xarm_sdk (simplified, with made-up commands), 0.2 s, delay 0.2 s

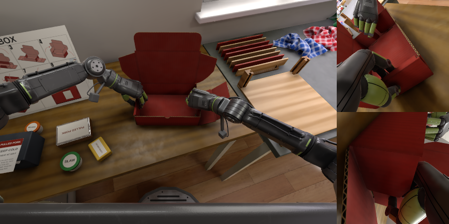R 530 -117 843, 81 -2 -58, 4 100 2, 0, tips 17 36 106, 19 50 108, 7 45 63, -10 43 56, -22 42 51. L 486 128 847, 1 -8 -100, 3 100 -8, 3, tips 15 -38 123, 25 -56 124, 4 -56 123, -10 -44 57, -22 -42 51. Base. Head 0 57. Camera 92 0 1407, 54 0 -84, 0 -100 0
right.set_servo_cartesian([530.2, -116.9, 843.3, 178.0, 54.2, 176.0])
right.set_gripper_position(0)
right.move_thumb(17.2, 36.2, 105.8)
right.move_index(19.3, 50.2, 107.7)
right.move_middle(6.7, 45.3, 62.6)
right.move_ring(-10.2, 43.0, 56.0)
right.move_little(-21.9, 41.5, 50.9)
left.set_servo_cartesian([486.1, 128.5, 847.0, -175.6, 0.9, 178.2])
left.set_gripper_position(26)
left.move_thumb(15.2, -38.4, 122.6)
left.move_index(25.0, -56.4, 124.2)
left.move_middle(3.9, -56.3, 122.6)
left.move_ring(-10.2, -44.5, 56.7)
left.move_little(-21.8, -41.7, 50.8)
base.move(0.0, 0.0, 0.0)
head.move(-0.1, 57.2)

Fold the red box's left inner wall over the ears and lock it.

right.set_servo_cartesian([529.6, -117.8, 841.9, 178.0, 53.9, 176.0])
right.move_thumb(18.3, 48.2, 98.8)
right.move_index(22.0, 39.9, 100.4)
right.move_middle(6.6, 45.7, 63.3)
right.move_ring(-10.6, 42.5, 55.6)
right.move_little(-21.5, 41.5, 50.9)
left.set_servo_cartesian([483.5, 128.5, 830.8, -179.1, 0.2, 178.1])
left.set_gripper_position(0)
left.move_thumb(20.4, -74.9, 101.7)
left.move_index(20.3, -39.4, 115.9)
left.move_middle(5.3, -42.7, 115.9)
left.move_ring(-10.2, -43.6, 55.9)
left.move_little(-21.5, -41.7, 50.8)
base.move(0.0, 0.1, 0.0)
